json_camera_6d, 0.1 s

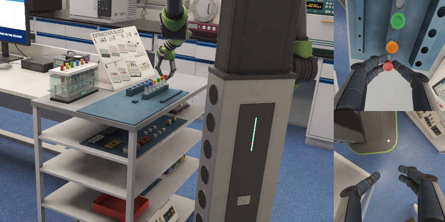R 362 195 1696, -6 94 33, -32 -33 89, 39, tips 0 -29 145, 12 28 147, -12 28 147. L -9 -174 2002, -7 94 33, -94 -17 30, 9, tips 0 13 146, 12 -13 147, -12 -13 147. Base. Camera 1435, 7 -94 -33
{"right": {"position": [0.362, 0.195, 1.696], "rotation": [-0.947, 0.047, -0.318, -0.315, -0.334, 0.888], "gripper": 0.039, "thumb": [0.000, -0.029, 0.145], "index": [0.012, 0.028, 0.147], "middle": [-0.012, 0.028, 0.147]}, "left": {"position": [-0.009, -0.174, 2.002], "rotation": [-0.340, 0.288, -0.895, -0.938, -0.171, 0.301], "gripper": 0.009, "thumb": [0.000, 0.013, 0.146], "index": [0.012, -0.013, 0.147], "middle": [-0.012, -0.013, 0.147]}, "base": [0.000, 0.000, 0.000]}

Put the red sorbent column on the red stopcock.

{"right": {"position": [0.362, 0.195, 1.696], "rotation": [-0.947, 0.049, -0.318, -0.315, -0.334, 0.888], "gripper": 0.040, "thumb": [0.000, -0.029, 0.146], "index": [0.012, 0.028, 0.147], "middle": [-0.012, 0.028, 0.147]}, "left": {"position": [-0.009, -0.174, 2.002], "rotation": [-0.340, 0.288, -0.895, -0.938, -0.171, 0.301], "gripper": 0.000, "thumb": [0.000, 0.012, 0.145], "index": [0.012, -0.009, 0.147], "middle": [-0.012, -0.010, 0.146]}, "base": [0.000, 0.000, 0.000]}
